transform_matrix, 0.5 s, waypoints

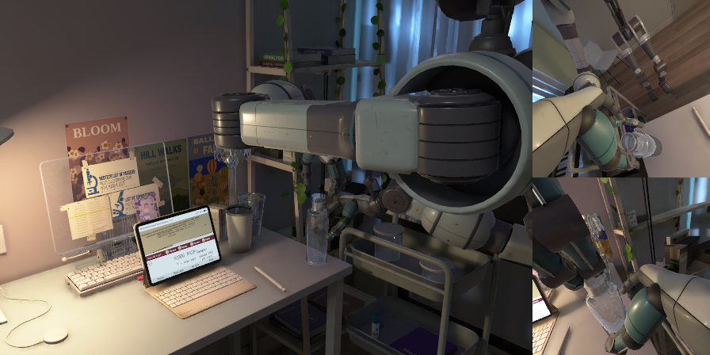R 645 -236 850, 41 60 -68, 83 -56 0, 93, tips 22 1 153, 30 114 155, 5 115 154. L 648 -206 994, 16 -9 -98, 98 12 15, 69, tips 22 -13 153, 30 -102 155, 5 -102 154. Camera -278 913 1459, 69 -66 -29, -70 -72 0
right matrix: 0.379 0.829 0.411 0.645 0.568 -0.559 0.604 -0.236 0.730 0.005 -0.683 0.850; gripper: 0.093; thumb: 0.022 0.001 0.153; index: 0.030 0.114 0.155; middle: 0.005 0.115 0.154
left matrix: -0.108 0.981 0.162 0.648 0.988 0.124 -0.093 -0.206 -0.111 0.150 -0.982 0.994; gripper: 0.069; thumb: 0.022 -0.013 0.153; index: 0.030 -0.102 0.155; middle: 0.005 -0.102 0.154

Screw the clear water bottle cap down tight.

right matrix: 0.378 0.830 0.410 0.611 0.569 -0.558 0.605 -0.289 0.731 0.005 -0.683 0.897; gripper: 0.106; thumb: 0.021 -0.005 0.153; index: 0.030 0.121 0.155; middle: 0.005 0.120 0.154
left matrix: -0.078 0.938 0.339 0.615 0.968 0.152 -0.199 -0.180 -0.239 0.312 -0.920 1.040; gripper: 0.075; thumb: 0.022 -0.011 0.153; index: 0.030 -0.106 0.154; middle: 0.005 -0.106 0.154
